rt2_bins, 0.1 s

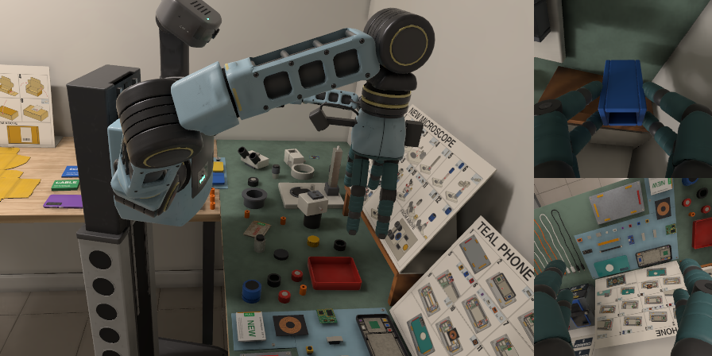R 443 -357 1227, 0 0 -100, 0 100 0, 112, tips 19 -66 131, 19 66 131, -19 66 131, -19 -66 131. L 574 419 914, 22 -35 -91, 85 52 0, 37, tips 18 26 130, 19 -27 131, -19 -27 131, -19 26 131. Base. Camera 355 -913 1530, -8 89 -46, 99 13 7

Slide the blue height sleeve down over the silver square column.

0 128 128 128 128 128 128 0 128 128 128 128 128 128 128 128 128 128 128 128 119 124 147 130 130 142 205 128 128 128 128 128 128 128 128 128 128 128 128 128 128 128
